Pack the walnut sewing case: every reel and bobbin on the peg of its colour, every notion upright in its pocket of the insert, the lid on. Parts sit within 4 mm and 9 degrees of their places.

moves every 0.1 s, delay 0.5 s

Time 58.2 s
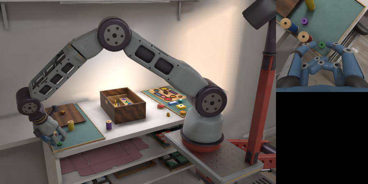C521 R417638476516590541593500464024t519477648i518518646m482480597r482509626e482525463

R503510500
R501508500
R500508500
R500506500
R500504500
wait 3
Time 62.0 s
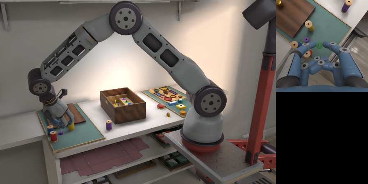C521 R427622492516590541592501461017t519477649i518510647m482480597r482509626e495508473

R534498551
R534500551501501500500
R534500551501501500500
R534500551501501499500
R534500551501501499500
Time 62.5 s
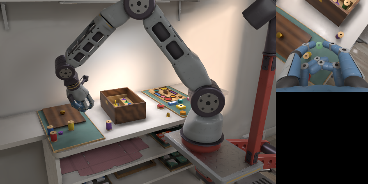C521 R444617518518589541591501459017t519476649i518509647m482480597r482509626e507499485

R533502551
R533502550501501499500
R532502548501501499500
R530502545501502499500
R525503539
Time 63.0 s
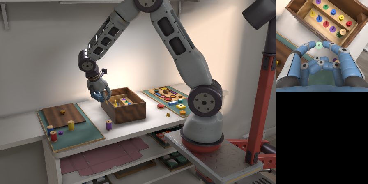C521 R463617548519589542590501457017t519476649i518509647m482480597r482509626e516496497

R520504531
R513504520
R508505512
R504504506
hold
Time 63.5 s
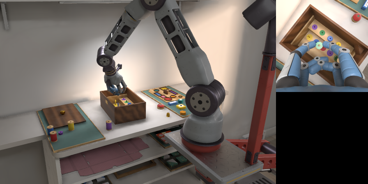C521 R478618571521589542589500454017t519476649i518509647m482480597r482509626e521496508

R501500501
hold
hold
hold
hold
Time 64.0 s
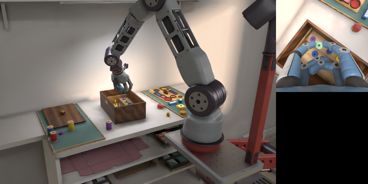C521 R483620579521588542589500455017t519476649i518509647m482480597r482509626e522497512

R500506500
R500512500
R501520500
R502524501
R501524501
R501520500
R500515500
R500511500
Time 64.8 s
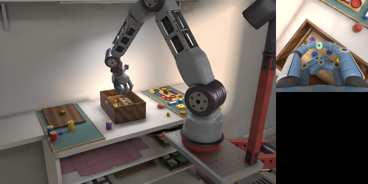C521 R483623579521588542589500454017t519476649i518509647m482480597r482509626e520499514

R500508500
R500506500
R500504500
hold
hold
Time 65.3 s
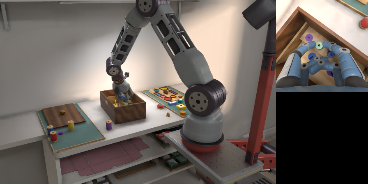C521 R484634579521588542589500454017t519476649i518509647m482480597r482509626e515503517

hold
Rt500499500i500503500
Rt500499500
Rt500501500
Rt500501500i500503500
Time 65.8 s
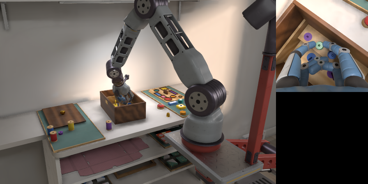C521 R484636579521588542589500455017t519476649i518509647m482480597r482509626e514504518

Ri500503500
Ri500503500
Ri500503500
hold
hold
R500494499
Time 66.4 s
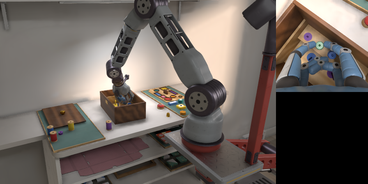C521 R484636579521588542589500455022t519477649i518515647m482480597r482509626e515504518

R499487499
R498479497
R497473496
R498469494
R497470495
R498477496
R498484497
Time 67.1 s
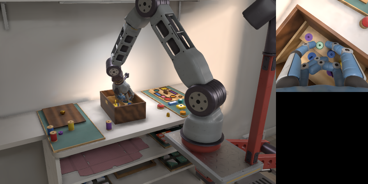C521 R483631579521588542589500455023t519477649i518516647m482480597r482509626e517501516

R499492498
R500497499
hold
hold
hold
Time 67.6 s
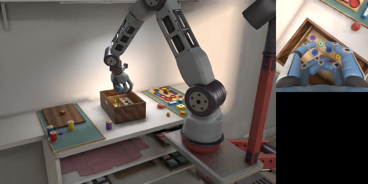C521 R482618576521588542589501455023t519477649i518516647m482480597r482509626e523495510

hold
R498495495499503501500t500458498i500510500m500531544r500464521
R495490488498506504500t500461498m500546550
R491488478496511507500t500472497
R488491468495514510500
R484494458494516511500
R481496450493517510500t500501499
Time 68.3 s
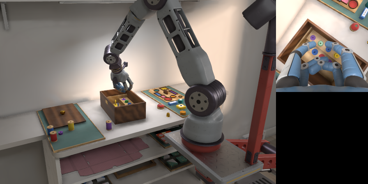C521 R482617575521589541588500453031t519470650i518517647m482481601r482505630e524495509

R479499446493518509500t500504499
R479500444493518509500t500508500
R479504443492520510500t500510500
R479509445491523511500t500511500
R481517451490526510500t500511500
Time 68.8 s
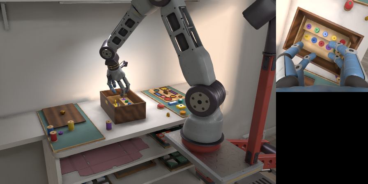C521 R475612557515595529573509433068t519442647i518526647m482526647r482474647e527491501

R485523459489527509500t500511500
R489528471491523507500t500512500
R494529482493517505500t500512500
R497524491496509503500t500508500
R499516497498504502500t500506499i500490497m500490497r500510497
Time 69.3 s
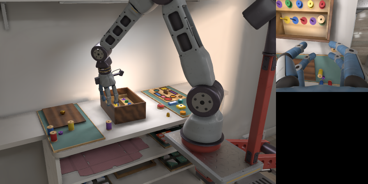C521 R465616528506599512541508409054t519456647i518526647m482526647r482474647e526490494

R500509499t500501500i500501500m500501500r500499500
R500505500t500501500i500501500m500501500r500499500
R500502500t500502500i500505501m500505501r500495501
hold
Rt500502500
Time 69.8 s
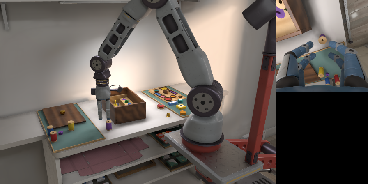C521 R461628519500600501515501401038t519471647i518525647m482525646r482475646e519494496

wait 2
R501506500
R501512500
R501515500
R501513500
R501511500
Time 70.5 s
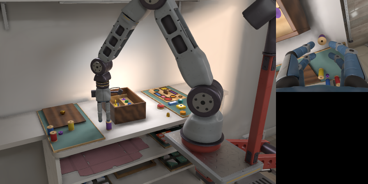C521 R461629519500600500515500401036t519474646i518526647m482526646r482474646e518494496

R500509500
hold
hold
hold
Rt500503500i500497500m500497500r500503500
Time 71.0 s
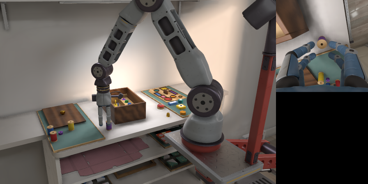C521 R462636519500600500515500401036t519474646i518526647m482526646r482474646e514497498

Rt500505500i500495500m500496500r500504500
Rm500496500r500504500
Rt500505500i500495500m500496500r500504500
Rt500504500i500496500m500496500r500504500
Rt500501500i500499500m500499500r500501500
Rt500504499i500493498m500495499r500505499
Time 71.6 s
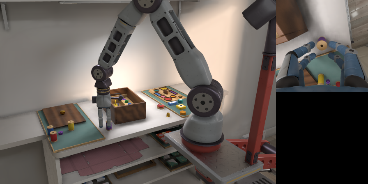C521 R462637519500600500515500401030t519477646i518523647m482523646r482476646e513497498

Rt500508497i500487495m500489496r500510496
Rt500511495i500483493m500485494r500515494
Rt500511496i500484494
R500496500t500512496i500483495m500492498r500508498
R500489500m500497500r500503500
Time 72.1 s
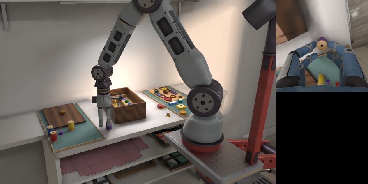C521 R462637519500600500515500401025t519479647i518521647m482520646r482480646e513497498

R500478500
R501469501t500511497i500484495m500499500r500501500
R502460505500502500500t500509497i500487495m500501500r500499500
R504452510500504499500t500507498i500489496m500503501r500497501
R508450519499506499500t500506498i500491497m500505502r500495502
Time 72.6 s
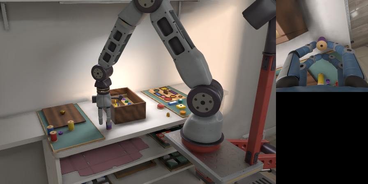C521 R462634519500600500515500401022t519481646i518519647m482507642r482493642e515496497

R512455530499508500500t500505498i500493497m500506502r500494502
R516466542500509500500t500504499i500493498m500506502r500495502
R520480549500509499500
R521494552500508499500t500507498i500490497m500499500r500501500
R520503551500506500500t500509497i500488496m500495498r500504498
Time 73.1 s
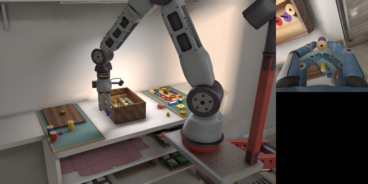C521 R463614523500600500510500401023t519480647i518519647m482509643r482491643e529489494

R518508545501505500500t500510497m500494498r500505498
R514513535501505500500t500509497m500496499
R509515523m500499500r500501500
R504514512501502499500t500507498i500490497m500502501r500499501
R502510505t500506498i500491497m500503501r500497501
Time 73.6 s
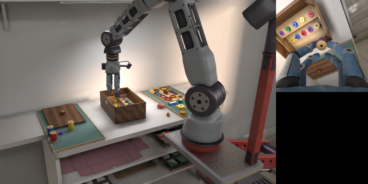C521 R473605547500600499496499400023t519480647i518519646m482512644r482487644e535488501

R500506501t500505498i500492498m500504501r500496501
Ri500493498m500504501r500496501
R500501500r500497501
Rt500507498i500491497m500499500r500501500
Rt500509497i500487496m500496498r500505498
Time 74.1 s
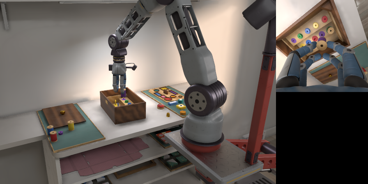C521 R477611559501600500491500400023t519480647i518520647m482511644r482489644e533491508

Rt500510497i500486496m500494498r500506498
Rm500496499
Rt500509497i500488496m500499500r500501500
Rt500507498i500489497m500502501r500498501
Rt500505499i500491498m500504502r500496502
R500503500t500504499i500494498m500506502r500494502
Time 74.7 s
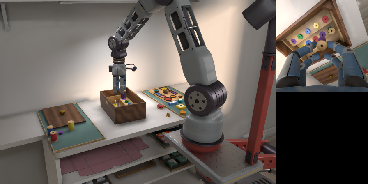C521 R477612559501600500491500400023t519481646i518520647m482511644r482489644e532491508

R500509500t500504499i500495498m500506502r500494502
R500517499500500501500t500504499
R500524499t500503499i500496499m500503501r500496501
R501528499t500504498i500494498m500501500r500499500
R500532500499500501500t500505498i500493498m500498499r500502499
R500530499t500506498i501491498m500497499r500504499
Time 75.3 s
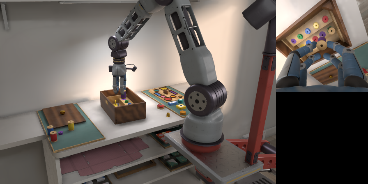C521 R477613559501600500491500400023t519480647i518520647m482513645r482487645e532491509

R500526499t500508497i501488496m500494498r500507498
R500518500t500510497i501486496m500493498r500507498
R500513500
R501509500t499508497i501488496m500498499r500501499
R500507500t499506498i501490497m500502501r500498501
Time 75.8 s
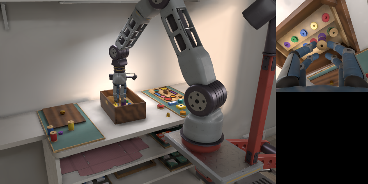C521 R477626558499600499491499400024t519480647i518520647m482515645r482484645e526496515

R500505500t500505499i501492498m500505502r500495502
R500503500t500504499i501493498m500506502r500494502
Ri501494498m500505501
Rt500503499i501495499m500504501r500496501
hold
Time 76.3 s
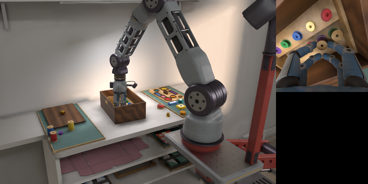C521 R477635558499600499491499400023t518481646i518520647m482509643r482491643e523499518

Rt500505499i501493498m500499500r500500501
Rt500504499i500494498r500501500
Rt500501500i500498500m500499500
Rt500499500i500501500m500501500r500500499
Rm500502500r500499500
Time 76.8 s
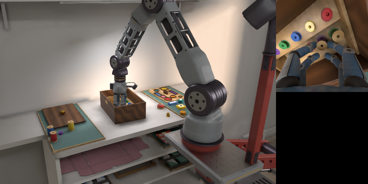C521 R477635558499600499491499400024t518480647i518520647m482515645r482485646e522499518

Rt500499500i500501500r500498500
Rt500499500i500501500m500502500r500497500
Rt500497500i500503500m500504500r500496500
Rt500495500i500504500m500507501r500493501
Rt500497499i500503499m500507501
Rr500495501
Rm500503500
Rm500502500r500498500
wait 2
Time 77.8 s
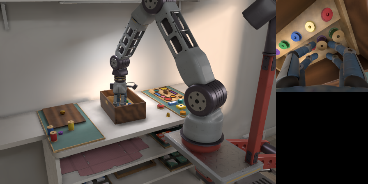C521 R477635558499600499491499400034t518475647i518525647m482521646r482479646e522499518

R500492500t500498500i500501500m500502500r500498500
R500483500
R500471499
R497465498
R488459490500504500500
R478460481500508500500
R467469470500513499500
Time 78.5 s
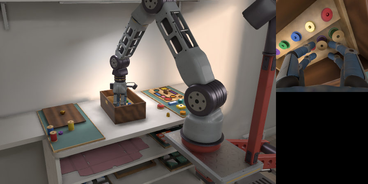C521 R477632558499600499491499400036t518474646i518526647m482526646r482475646e524498516

R459481464499517499500
R454491460499518500500
R454496460499517500500
R454499459500517500500
R454500459500518500500
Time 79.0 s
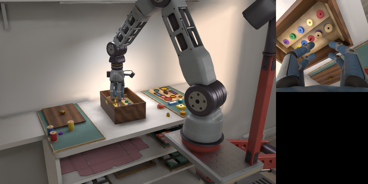C521 R471614553499600500483500401037t518473646i518526647m482526646r482474646e529492506

R454500459499519501500
R454501460499519501500
R454500460500518500500
R454501459500518500500
R454504460500518501500
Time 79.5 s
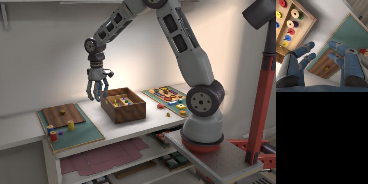C521 R448611532500600500453500412037t518473646i518526647m482526646r482474646e518495498

R455508461499517501500
R458515464499516500500
R465523469500515500500
R477529479500510501500
R488530489500505501500
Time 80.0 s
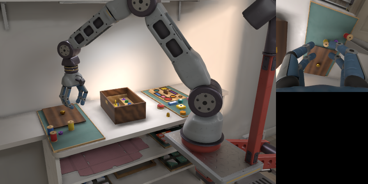C521 R422611508500600501425501434037t518473646i518526647m482526646r482474646e503503490

R495523497
R498516499
R500508500
R500505500
hold
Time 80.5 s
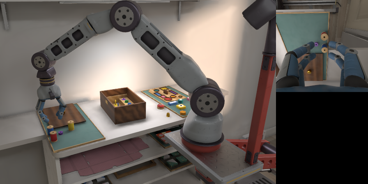C521 R407622495501600500413501451037t518473646i518526647m482526646r482474646e489515485

hold
hold
hold
hold
R502506499
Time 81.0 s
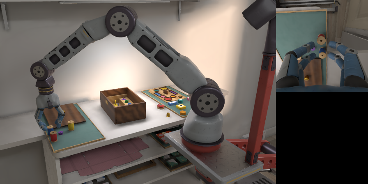C521 R406628494500600500412500452037t518473646i518526647m482526646r482474646e487517485

R503512498
R502515499
R500513500
R500511500
R500508499
hold
R500501500
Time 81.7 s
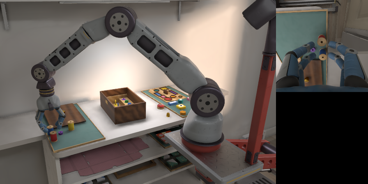C521 R407632494500600500412500452037t518473646i518526647m482526646r482474646e486518485

hold
hold
Rt500503500i500497500m500497500r500503500
Rt500504500i500495500m500496500r500504500
Rt500504500m500496500r500504500
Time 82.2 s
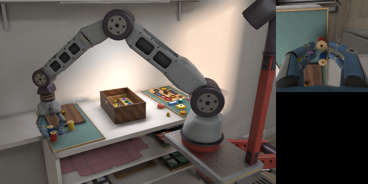C521 R407635493500600500412500452037t518473646i518526647m482526646r482474646e485519485

Rt500504500i500495500m500496500r500504500
Rt500504500i500496500m500496500r500504500
Rt500504500m500496500r500504500
Rt500502499i500495498m500497499r500504499
Rt500506498i500489496m500491497r500509497
Rt500510496i500483493m500486494r500514494
Ri500484494r500512495
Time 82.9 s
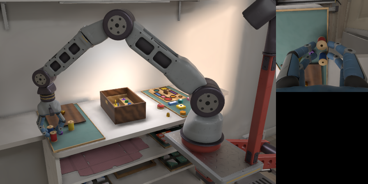C521 R407635494500600500412500452026t518478646i518521647m482522646r482478646e485519485

R500496500t500512496i500484495m500491497r500509497
R500488500
R502476502500498500500r500503500
R505467505500497500500
R512461513500492500500t500510497i500485495m500499500r500501500
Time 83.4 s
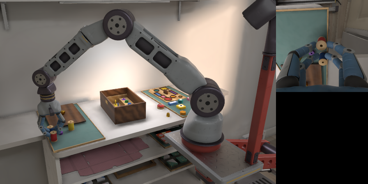C521 R407635494500600500412500452022t518480646i518518646m482510642r482490643e485519485

R521460523500484500500t500509497i500486495m500500501r500500499
R530464534500479500500i500487496m500501501r500499501
R536472540500478500500t500508498i500489497m500502501r500498501
R540480544500480499500t500507498r500498501
R542487546500482499500i500490497m500502501r500498501
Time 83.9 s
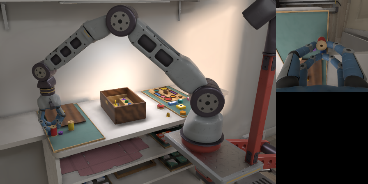C521 R408625495500600500414500449022t518480646i518518646m482507642r482494642e491512486

R542492547500483499500t500506498i500491497m500503501r500497501
R542496547500484500500t500505498i500492497m500504501r500496501
R542498547500486500500i500493498m500504501
R543500547501488499500r500497501
R542500548501489499500t500507498i500490497m500499500r500502500
